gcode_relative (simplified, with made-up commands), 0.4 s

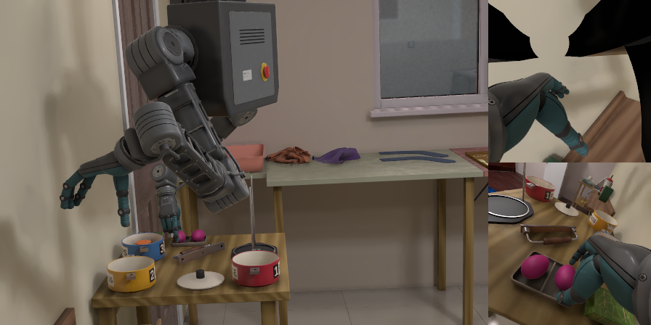R 356 -299 31, -18 -4 -98, -39 92 4, 41, tips 15 8 124, 15 86 126, 6 43 74, -10 40 66. L 2 541 362, 27 -1 -96, -96 0 -27, 96, tips 15 12 123, 21 -106 124, 4 -106 125, -12 -107 122. Base. Camera -773 1516 671, 42 -89 -19, -90 -42 -6

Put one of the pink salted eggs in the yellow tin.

T1 G91 G1 X0.0 Y0.0 Z0.0 A0.0 B0.0 C0.0 S31.9
T1 M100 (thumb) 0.9 7.3 0.0
T1 M100 (index) 0.0 -4.2 0.0
